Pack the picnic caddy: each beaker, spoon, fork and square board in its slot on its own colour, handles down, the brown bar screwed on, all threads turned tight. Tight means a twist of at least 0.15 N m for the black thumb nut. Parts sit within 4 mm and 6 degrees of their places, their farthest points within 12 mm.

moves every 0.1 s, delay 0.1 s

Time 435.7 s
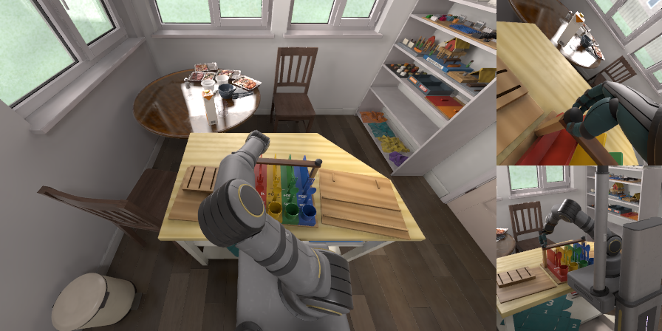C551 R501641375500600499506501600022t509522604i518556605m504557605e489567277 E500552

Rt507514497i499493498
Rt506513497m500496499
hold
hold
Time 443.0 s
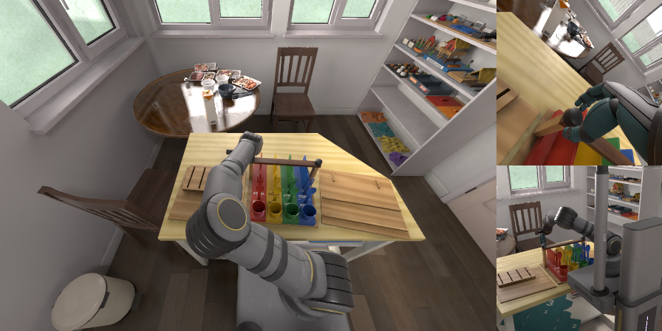C552 R502641375500600500516500599041t512512604i517566605m504566605e487570276 E500552

Rt501500500
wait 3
R501498500
R501492500
R501485500
R501477500502499501500
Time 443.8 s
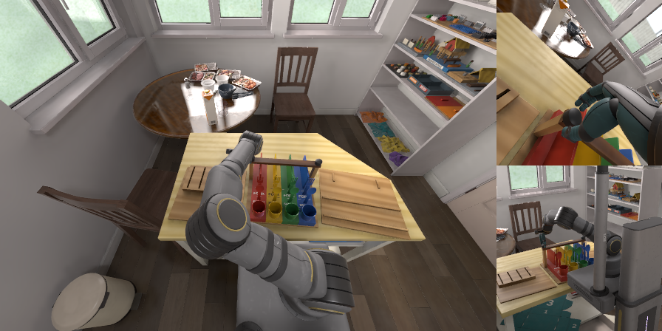C552 R502639375500600500516500599041t513512605i517566605m504566605e487570275 E500552

R501471500505497503500
R502468500510494505500
R504468499514493506500
R509469498517494506500e540457482
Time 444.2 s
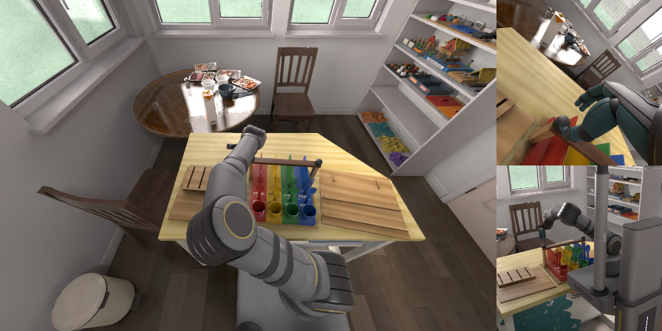C552 R502629376495599510511491599041t513512605i517566605m504566605e491563271 E500552

R515469497519496505500e556452483
R523469497519500503500e574450486
R530470496518504501500e594454491
R535474495515508499500e589467494
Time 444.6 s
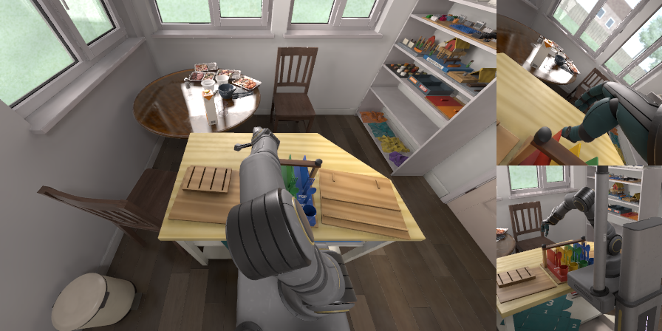C551 R507617375490594531510469595041t513512605i517566605m504566605e514546266 E500552

R538481495511511498500e553483491
R539487494507513497500e508497485
R539490494502515497500e473506482
R539492493499516497500e474506485
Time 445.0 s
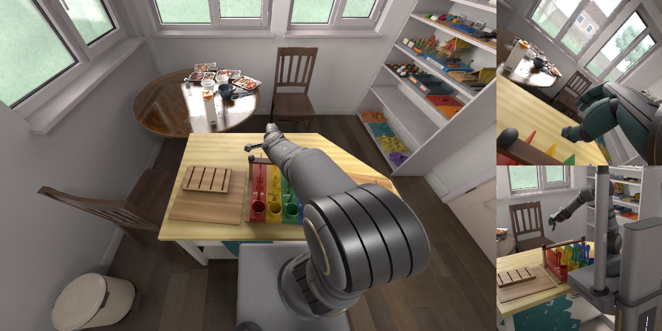C552 R520612374498591541521460589041t513512605i517566605m504566605e524543262 E500552

R537497492495516498500e500500494
R534506490489515498500
R528514488484512500500
R520520487480509502500
